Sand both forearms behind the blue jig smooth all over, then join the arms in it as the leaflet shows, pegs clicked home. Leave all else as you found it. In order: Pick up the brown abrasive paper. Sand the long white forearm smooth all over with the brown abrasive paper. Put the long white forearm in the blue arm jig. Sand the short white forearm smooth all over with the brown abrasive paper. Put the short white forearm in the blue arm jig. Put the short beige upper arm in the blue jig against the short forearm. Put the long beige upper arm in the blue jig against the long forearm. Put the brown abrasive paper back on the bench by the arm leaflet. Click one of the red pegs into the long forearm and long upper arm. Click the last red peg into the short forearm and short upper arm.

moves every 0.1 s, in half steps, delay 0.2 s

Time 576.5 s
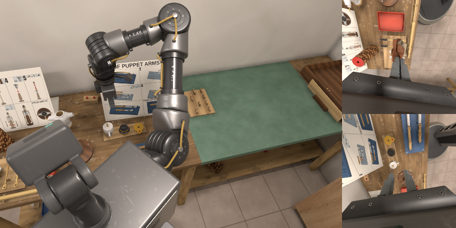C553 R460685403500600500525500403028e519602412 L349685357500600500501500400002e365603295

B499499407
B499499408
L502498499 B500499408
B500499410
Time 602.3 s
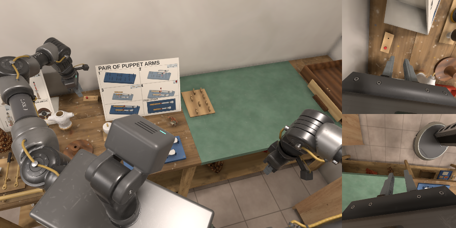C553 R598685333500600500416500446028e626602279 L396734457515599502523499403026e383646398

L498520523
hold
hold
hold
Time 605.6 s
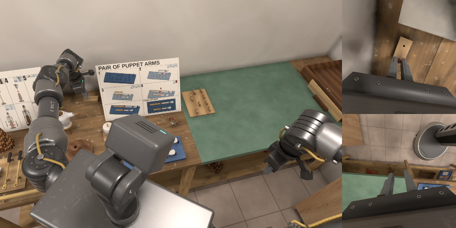C553 R598685333500600500416500446028e626602279 L395749466513599504525500403011e397659403

L500484500
L500492500
hold
hold
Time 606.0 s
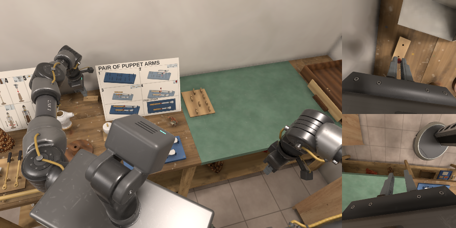C553 R598685333500600500416500446028e626602279 L396746466513599504525500403011e396656403

L502476490
L504452478
L508424451500502500500
L508412424499506498500
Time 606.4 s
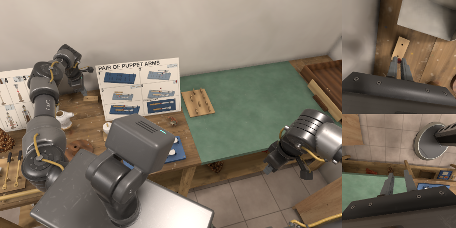C553 R598685333500600500416500446028e626602279 L396742465513599504525500403011e391652402

L511404403499508498500
L517406389499512498500
L541426379499518498500
L567448370497526500500e438476445
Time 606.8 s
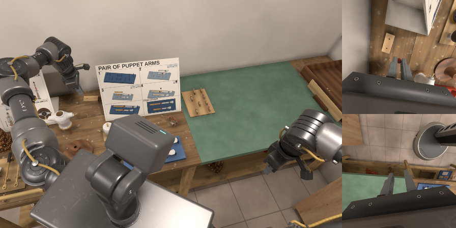C553 R598685333500600500416500446028e626602279 L398724447513599504520501402011e370641389

L596472360497534500500e470482468
L614488357497540500500e489484488
L630500360496542498500
L639506370496540498500
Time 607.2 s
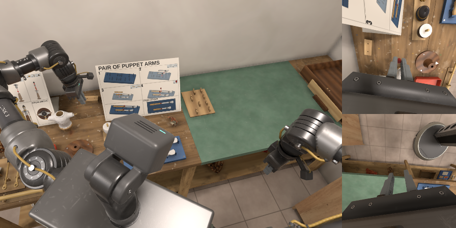C553 R598685333500600500416500446028e626602279 L415717422513599502499502400011e361638381

L651516387496538498500
L663526400497536500500e625478588
L669532411497532500500e662484594
L671534416497530500500e683494587
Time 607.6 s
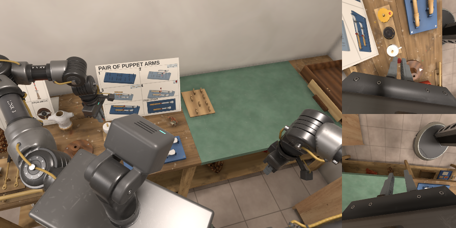C553 R598685333500600500416500446028e626602279 L443719399513599498474501403011e376635392

L676534418496530498500e704508572
L670538421497530500500e708526552
L648546432499522498500
L620558446499514498500
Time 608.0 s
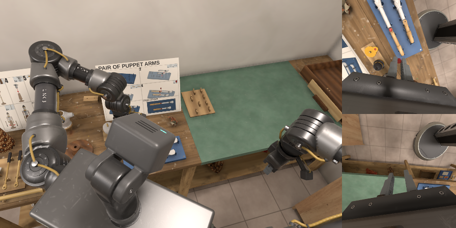C553 R598685333500600500416500446028e626602279 L476726384512599494455500411011e414635407

L583554464
L552544478
L523524490
L509512495
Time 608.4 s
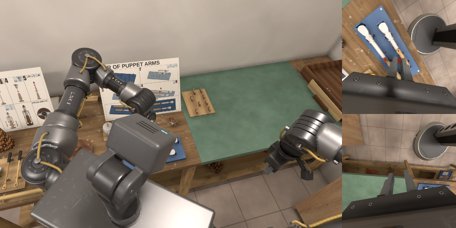C553 R598685333500600500416500446028e626602279 L494735376512599493449500414011e436644408

hold
hold
hold
L499526498
L499548498500502500500
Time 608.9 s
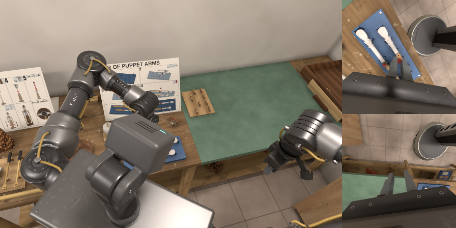C553 R598685333500600500416500446028e626602279 L495737376512599493449500414011e437645408

L499550498
L500530503
hold
L500504500
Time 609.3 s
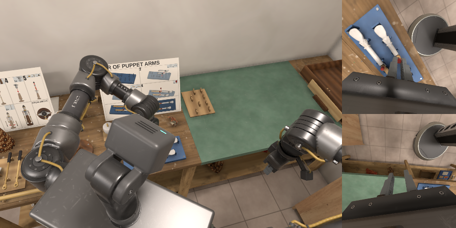C553 R598685333500600500416500446028e626602279 L495744376512599492449500414011e438652408

hold
L500500500
hold
hold
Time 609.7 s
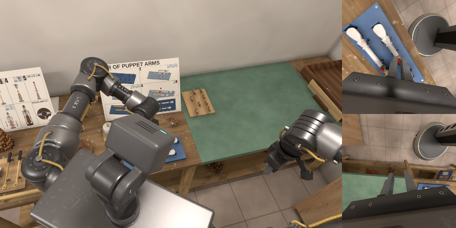C553 R598685333500600500416500446028e626602279 L495745376512599493449500414011e438652408

hold
L500504500
L500506500
L500508500
L500506500
L500506500
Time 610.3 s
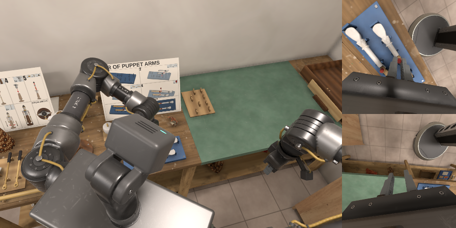C553 R598685333500600500416500446028e626602279 L495746376512599493449500414011e438653408

L499506498
L499506498
L499506498
L500506500
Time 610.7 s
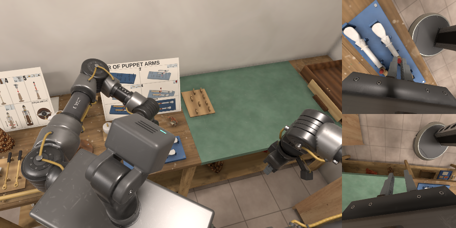C553 R598685333500600500416500446028e626602279 L495747376512599493449500414011e438654408

L500508500
hold
L500506500
hold
hold
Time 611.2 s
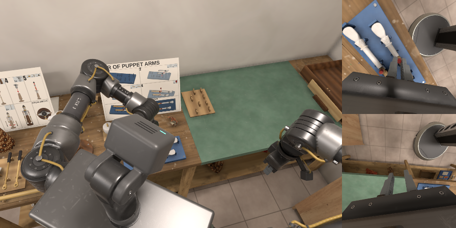C553 R598685333500600500416500446028e626602279 L495748376512599493449500414011e438654408

L502506499
hold
L499506498
L497506500
L498506501
hold
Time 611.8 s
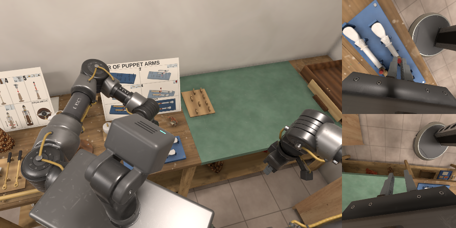C553 R598685333500600500416500446028e626602279 L495748376512599493449500414011e438654408

L500506503
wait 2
L503506503
L504506502
L503506500
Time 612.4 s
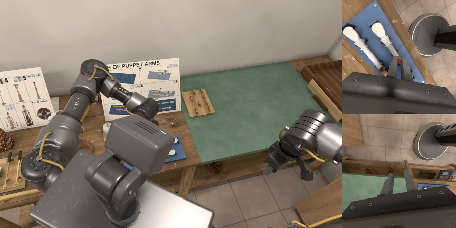C553 R598685333500600500416500446028e626602279 L495748376512599492449500414011e438654408

L502506499
L503506497
L502504496
L500506494
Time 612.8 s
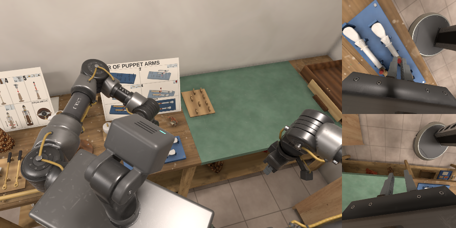C553 R598685333500600500416500445028e626602279 L495748376512599493449500414011e438654408

L498506494
L496506495
L495506497
L493506498
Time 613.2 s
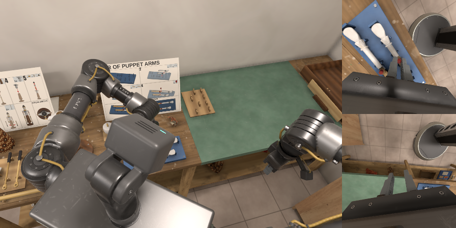C553 R598685333500600500416500446028e626602279 L495748376512599493449501414011e438654408

L492506497
L492506499
L491506502
L493506504
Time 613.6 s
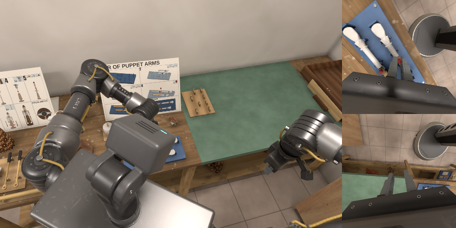C553 R598685333500600500416500446028e626602279 L495748375513599493449501414011e437655408

L497506505
L500506506
L502508506
L505506506
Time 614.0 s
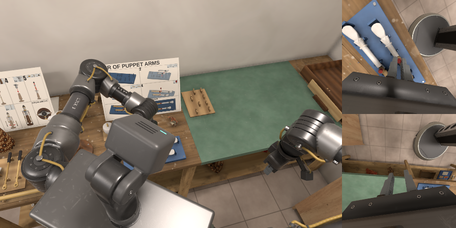C553 R598685333500600500416500446028e626602279 L494748376512599492449500414011e437655408

L507506508
L508506506
L508506503
hold
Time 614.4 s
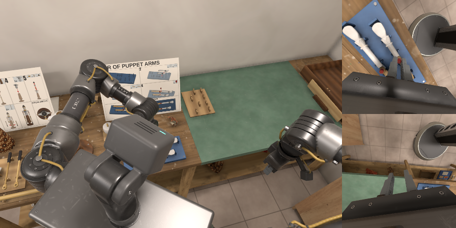C553 R598685333500600500416500445028e626602279 L495748376512599492449499414011e438655408

L504506499
L505506496
hold
L503504495
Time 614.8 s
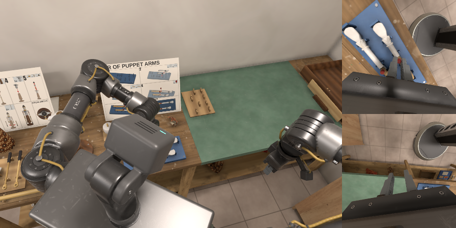C553 R598685333500600500416500445028e626602279 L495748377512599493449500414011e439655408

L502504493
L501506492
hold
L498506491
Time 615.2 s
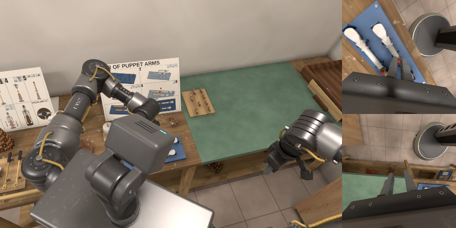C553 R598685333500600500416500446028e626602279 L496748376512599493449500414011e439655408

L495506491
L493506492
hold
L491506492
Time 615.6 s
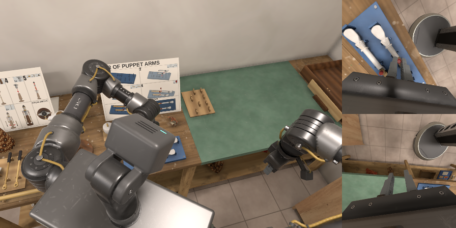C553 R598685333500600500416500446028e626602279 L496748375513599494449501414011e439655408

L489506494
L488506495
hold
L493506501
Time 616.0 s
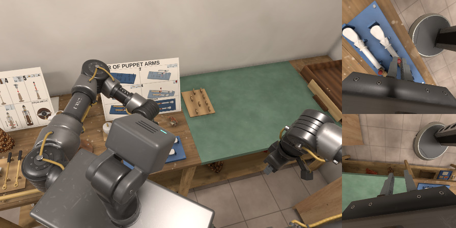C553 R598685333500600500416500446028e626602279 L495748375513599493449501414011e438655408

L494506502
L493506504
L494506505
L494506508
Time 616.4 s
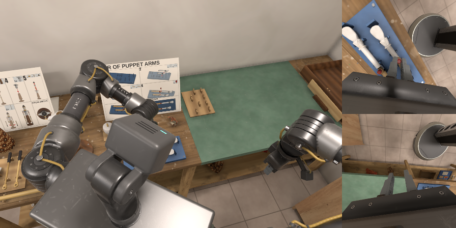C553 R598685333500600500416500446028e626602279 L494748375513599493449500414011e437655408

L497506508
L498506510
L502506509
L502506509
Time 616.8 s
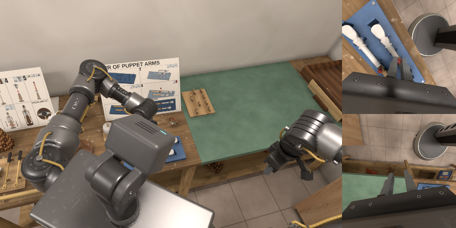C553 R598685333500600500416500446028e626602279 L494748376512599492449499414011e436655408

L504506507
L505506509
L507506508
L508506506
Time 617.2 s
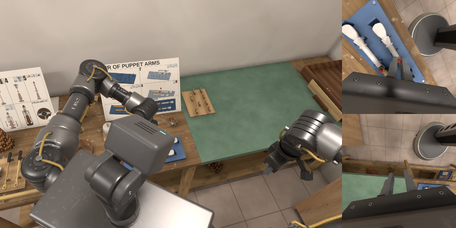C553 R598685333500600500416500445028e626602279 L494748376512599492449499414011e437655408

hold
L505504503
L507504502
L506506500
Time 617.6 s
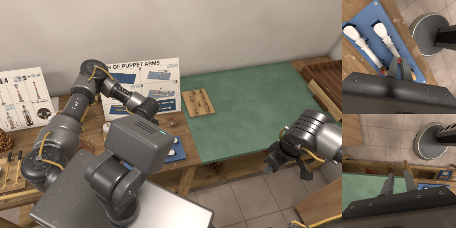C553 R598685333500600500416500445028e626602279 L495748377511599492449499414011e437655408

L504506499
L503506497
L502506496
L500504494
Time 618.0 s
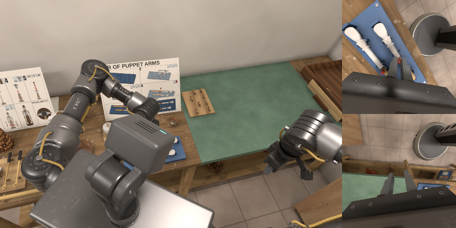C553 R598685333500600500416500446028e626602279 L495748377512599493449500414011e438655408

L502504493
L503506492
L501506492
L499504493
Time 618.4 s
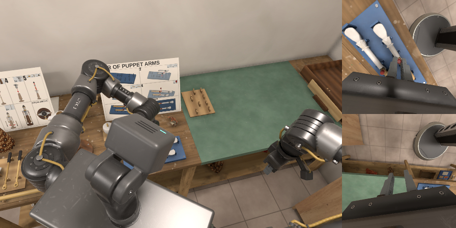C553 R598685333500600500416500446028e626602279 L496748376512599493449500414011e439655408

L496504493
L496506493
L496506493
L493506492
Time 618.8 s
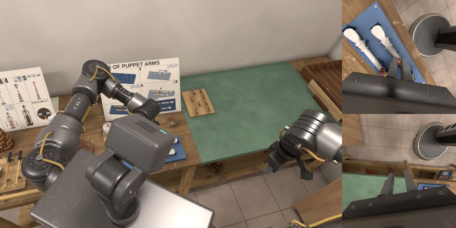C553 R598685333500600500416500446028e626602279 L496748376512599493449501414011e439655408

L492506491
hold
L492506494
L496504498
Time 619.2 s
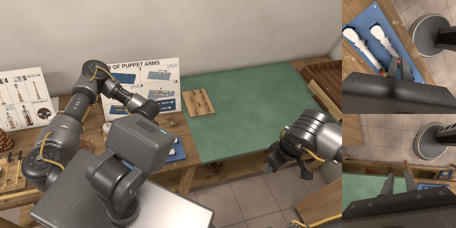C553 R598685333500600500416500446028e626602279 L495748375512599493449501414011e438656408

L497504500
hold
L497506500
L498508501
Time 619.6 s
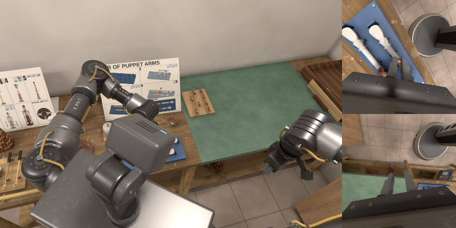C553 R598685333500600500416500446028e626602279 L495748375512599493449500414011e438656408

hold
hold
L497506500
hold
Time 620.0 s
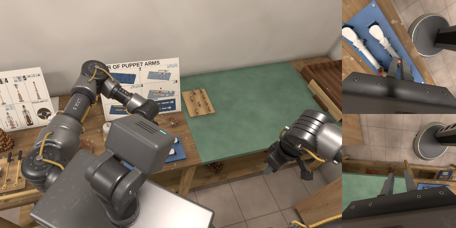C553 R598685333500600500416500446028e626602279 L495748375512599493449500414011e438656408

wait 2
L498508501
hold
L498510501500500500500
L498512501
L498514501
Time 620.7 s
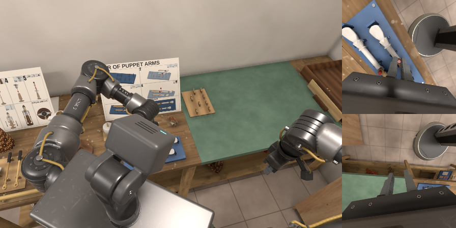C553 R598685333500600500416500446028e626602279 L495748375512599493449500414011e438656408

hold
L498514501
hold
hold
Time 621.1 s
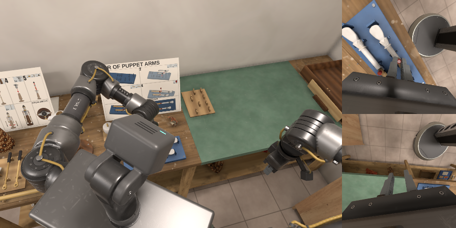C553 R598685333500600500416500446028e626602279 L495748375513599493449500414011e438656408

L497514500
hold
L497512500
L497508500
